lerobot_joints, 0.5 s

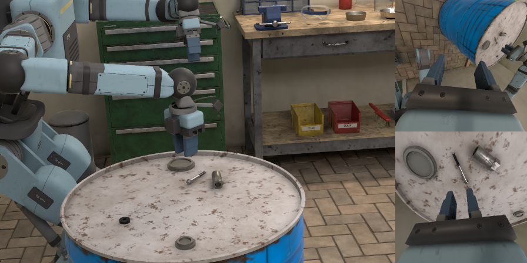R joints 105 85 -115 95 -89 80 -32, 496 -659 970, 1 1 -100, 65 -76 0, 24. L joints 84 5 -77 90 -96 70 -94, 544 -172 1099, 6 -52 -85, 4 -85 52, 63. Torso joints 289. Camera 490 -2130 1559, 2 94 -35, 100 -5 -6
{"right_j1.pos": 105.0, "right_j2.pos": 85.4, "right_j3.pos": -114.6, "right_j4.pos": 94.6, "right_j5.pos": -89.1, "right_j6.pos": 79.7, "right_j7.pos": -31.6, "right_grip.pos": 26, "left_j1.pos": 84.0, "left_j2.pos": 5.4, "left_j3.pos": -77.3, "left_j4.pos": 89.8, "left_j5.pos": -95.7, "left_j6.pos": 70.4, "left_j7.pos": -94.0, "left_grip.pos": 67, "t1.pos": 288.5}

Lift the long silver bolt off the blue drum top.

{"right_j1.pos": 100.6, "right_j2.pos": 79.5, "right_j3.pos": -115.8, "right_j4.pos": 92.0, "right_j5.pos": -88.5, "right_j6.pos": 74.8, "right_j7.pos": -43.2, "right_grip.pos": 26, "left_j1.pos": 84.1, "left_j2.pos": 5.4, "left_j3.pos": -77.3, "left_j4.pos": 89.9, "left_j5.pos": -95.7, "left_j6.pos": 70.4, "left_j7.pos": -93.9, "left_grip.pos": 67, "t1.pos": 288.5}
